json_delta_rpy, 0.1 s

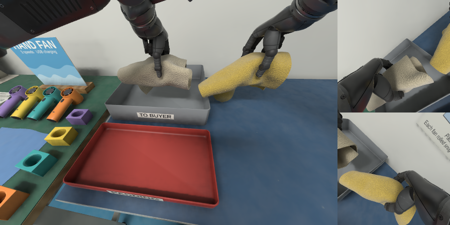R 654 -179 957, 0 0 -100, 99 14 0, 60, tips 16 9 124, 23 83 125, 5 83 125, -10 43 56, -22 41 51. L 648 92 957, 0 0 -100, -100 6 0, 66, tips 18 -6 124, 23 -87 125, 6 -88 126, -11 -43 56, -22 -42 51. Base. Head 8 22. Camera 281 13 1114, 71 13 -69, 13 -99 -5

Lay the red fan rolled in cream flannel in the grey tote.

{"right": {"grip": 0.47}, "left": {"position": {"x": 5.5, "y": -0.7, "z": -1.0}, "grip": 0.54}}
